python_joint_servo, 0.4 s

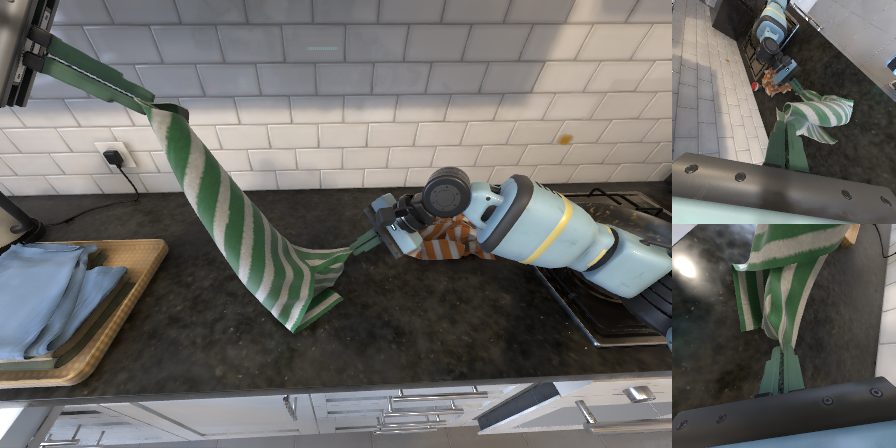R joints 88 38 -74 102 92 -60 -80, 497 -45 1025, 10 64 -76, 64 54 55, 3. L joints 130 65 -74 108 130 -72 -89, 419 205 1336, 26 -73 -63, -49 46 -74, 2. Torso joints 481. Base. Head 0 42. Camera 143 0 1410, 74 0 -67, 0 -100 0
right.servo_j([1.544, 0.658, -1.285, 1.778, 1.608, -1.044, -1.390])
right.gripper.move(0.003)
left.servo_j([2.266, 1.130, -1.298, 1.882, 2.262, -1.263, -1.556])
left.gripper.move(0.002)
torso.move(0.481)
base.move(0.000, 0.000, 0.000)
head.move(0.001, 0.732)

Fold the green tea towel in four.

right.servo_j([1.476, 0.580, -1.331, 1.742, 1.625, -0.963, -1.364])
right.gripper.move(0.000)
left.servo_j([2.248, 1.073, -1.263, 1.918, 2.329, -1.148, -1.451])
left.gripper.move(0.000)
